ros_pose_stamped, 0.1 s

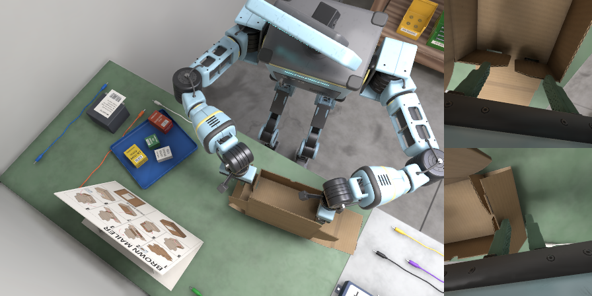R 562 -97 114, 0 -1 -100, 2 -100 1, 25. L 544 203 83, 0 0 -100, -100 -1 0, 86. Base. Camera 908 50 1232, -36 -20 -91, -40 92 -5
right_pose: {position: {x: 0.5615, y: -0.0969, z: 0.1141}, orientation: {x: 1.000, y: 0.011, z: -0.002, w: 0.006}}
right_gripper: {position: 0.0247}
left_pose: {position: {x: 0.5435, y: 0.2033, z: 0.0833}, orientation: {x: -0.710, y: 0.704, z: 0.001, w: 0.002}}
left_gripper: {position: 0.0865}
base: {forward: 0.0000, left: 0.0000, turn_left: 0.000}

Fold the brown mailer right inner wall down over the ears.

right_pose: {position: {x: 0.5616, y: -0.0802, z: 0.1234}, orientation: {x: 1.000, y: 0.011, z: -0.002, w: 0.005}}
right_gripper: {position: 0.0454}
left_pose: {position: {x: 0.5430, y: 0.2037, z: 0.0742}, orientation: {x: -0.710, y: 0.704, z: -0.001, w: 0.005}}
base: {forward: -0.0001, left: -0.0001, turn_left: 0.000}
